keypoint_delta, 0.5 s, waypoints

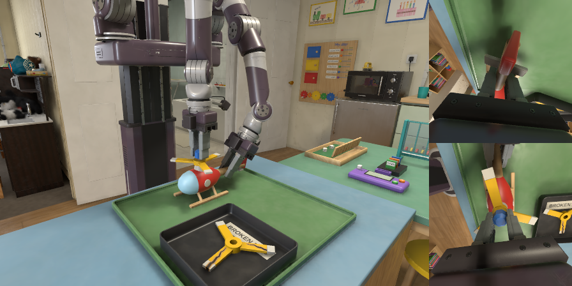R -40 236 685, 0 100 0, 71 0 -70, 27. L 40 322 752, -50 85 -18, 62 20 -75, 22. Base. Camera 380, 0 29 96, 100 -1 0

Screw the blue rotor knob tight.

R500500502542500486458500514 L500500500486495516514505483 B500500500
